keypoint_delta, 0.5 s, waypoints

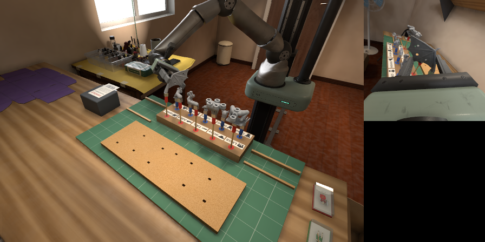R -23 315 639, 39 8 -92, -76 -53 -37, 59. Base. Camera 491, 0 61 79, 100 0 0

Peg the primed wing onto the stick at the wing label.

R506499499489503494496506500 B500500500
